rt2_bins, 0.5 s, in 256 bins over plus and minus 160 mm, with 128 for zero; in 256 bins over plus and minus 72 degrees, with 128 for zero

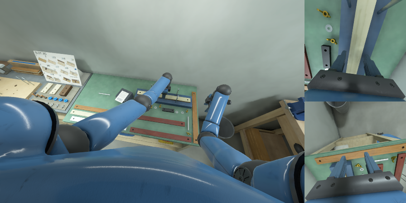R 534 -352 133, 0 0 -100, -100 -1 0, 54. L 634 -5 78, 0 0 -100, 100 -1 0, 54. Base. Camera 96 11 854, 50 9 -86, 17 -99 0

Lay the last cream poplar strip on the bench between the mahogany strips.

0 128 128 128 128 128 128 108 128 128 118 128 128 128 108 128 128 128
